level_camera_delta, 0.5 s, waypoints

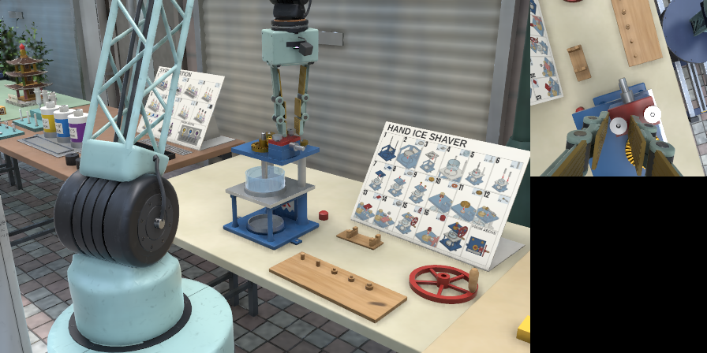R 55 376 1394, 0 100 1, -93 0 -36, 32. Base. Camera 686, -1 35 94, 100 3 0

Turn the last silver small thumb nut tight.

R500499500500405500500 B500500500
